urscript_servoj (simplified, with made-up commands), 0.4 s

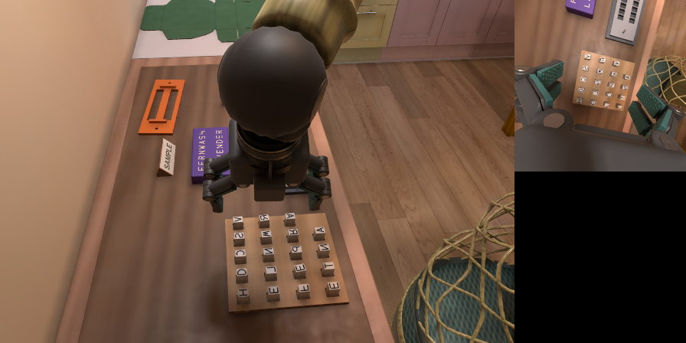R joints 125 -12 58 80 -54 -82 -27, 674 250 163, 5 -33 -94, -98 -19 1, 112. Torso joints 527. Camera 630 606 555, 11 -71 -70, -99 -16 1
servoj([2.1795, -0.2065, 1.0078, 1.4048, -0.9357, -1.4231, -0.4747])
rq_move(0)
set_torso([0.527])

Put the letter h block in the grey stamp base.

servoj([2.1755, -0.2210, 1.0039, 1.4020, -0.9658, -1.4141, -0.5180])
